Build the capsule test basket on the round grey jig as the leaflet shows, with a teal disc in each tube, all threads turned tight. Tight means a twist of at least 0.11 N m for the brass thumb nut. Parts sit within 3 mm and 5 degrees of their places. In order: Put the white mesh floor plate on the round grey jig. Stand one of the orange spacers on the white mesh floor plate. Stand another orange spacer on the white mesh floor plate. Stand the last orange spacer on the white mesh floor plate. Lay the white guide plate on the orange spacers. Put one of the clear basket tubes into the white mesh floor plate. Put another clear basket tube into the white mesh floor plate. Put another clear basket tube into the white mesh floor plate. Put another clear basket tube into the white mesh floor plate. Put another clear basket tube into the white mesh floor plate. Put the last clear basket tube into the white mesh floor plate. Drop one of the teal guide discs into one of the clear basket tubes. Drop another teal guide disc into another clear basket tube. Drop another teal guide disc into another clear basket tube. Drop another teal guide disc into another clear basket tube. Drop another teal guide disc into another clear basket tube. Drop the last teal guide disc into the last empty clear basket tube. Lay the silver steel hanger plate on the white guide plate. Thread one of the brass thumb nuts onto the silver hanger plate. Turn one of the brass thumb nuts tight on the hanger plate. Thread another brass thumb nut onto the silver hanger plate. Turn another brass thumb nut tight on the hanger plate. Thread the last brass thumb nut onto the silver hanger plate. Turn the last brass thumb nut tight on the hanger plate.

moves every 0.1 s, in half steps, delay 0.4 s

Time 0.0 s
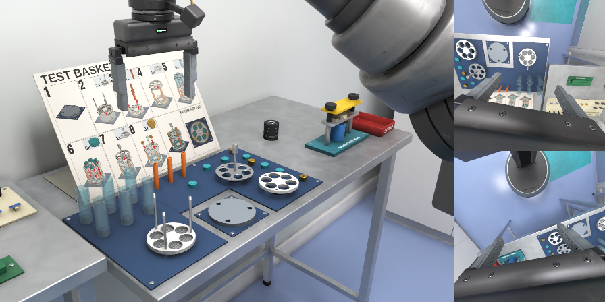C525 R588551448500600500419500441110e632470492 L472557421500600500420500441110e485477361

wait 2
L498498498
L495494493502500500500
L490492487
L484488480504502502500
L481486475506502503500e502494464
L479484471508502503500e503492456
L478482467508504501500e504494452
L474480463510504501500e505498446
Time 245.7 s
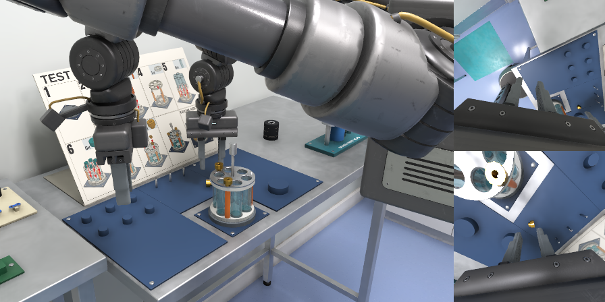C525 R493612480500600501401500489031e539508509 L462589404506600501487500599029e460498349

R577456560 L543526606503504478500e500534595
R579462562 L541528606503504478500e504538595
R579468562 L540532604503502478500e510544596
R579472562 L540536604505502478503
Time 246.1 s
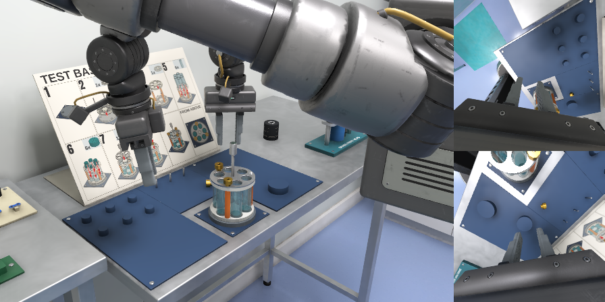C525 R505600489499600501401499489031e551497521 L469592425520598501489501599029e459502368

R581478562 L540542600502504480500
R581482562e587484547 L538544597502504480500
R570488555e577494542 L537552593503502478500
R555492543e562514540 L534558587503502478500
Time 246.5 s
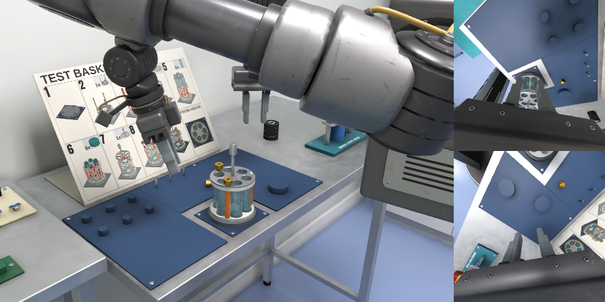C525 R519593500499600500401499489031e563492530 L477597443533594502492501600029e460508383

R538496531 L527556572502502482500
R526500521 L521546555502502486500
R513500510 L514534536501502490500
L509522521
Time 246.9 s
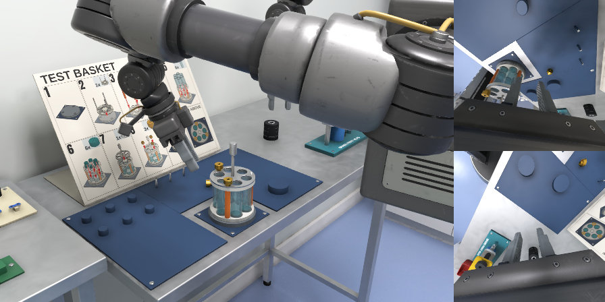C525 R536589513499600500401499489031e583490543 L485608465549587502494501600032e467523408

L503512510502500498500
R500500498 L501504504
hold
hold
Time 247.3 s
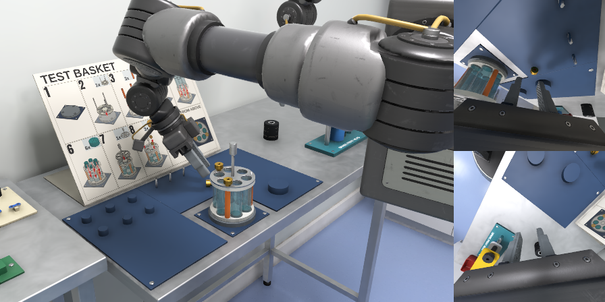C525 R540589517500600500401500489031e588492545 L489616475557582502496501600032e474530417

hold
L500514498498498500500
L499530496498494500500
L500538498
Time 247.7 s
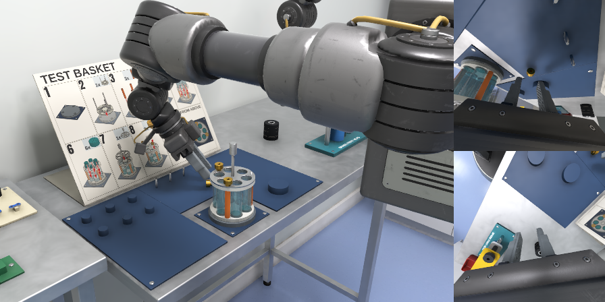C525 R540589517500600500401500489031e588492545 L490618477557582502496500600032e475532419

L498534500
L500522500
hold
hold
